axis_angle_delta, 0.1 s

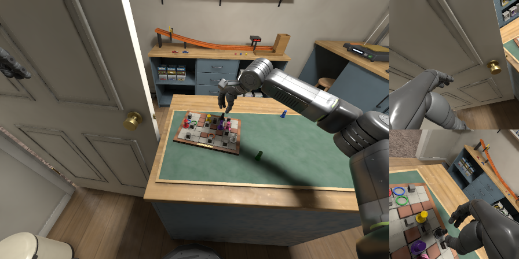R 620 -219 952, 0 0 -100, 98 22 0, 24, tips 15 27 124, 24 66 125, 6 66 125, -10 41 63, -21 39 56. L 427 324 1190, 0 0 -100, -100 0 0, 96, tips 15 12 123, 21 -106 124, 4 -106 125, -13 -107 122, -28 -104 102. Base. Camera 122 -11 1330, 70 -10 -70, -13 -99 1

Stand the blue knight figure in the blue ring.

right position: 0.0 -3.5 0.4; rotation: -0.01 0.04 -1.00 1.8; gripper: 2.4; thumb: 0.0 0.0 0.0; index: 0.0 0.1 0.0; middle: 0.0 0.1 0.0; ring: 0.0 0.0 0.2; little: 0.0 0.0 0.2
left position: 0.0 0.0 0.0
base: 0.0 0.0 0.0
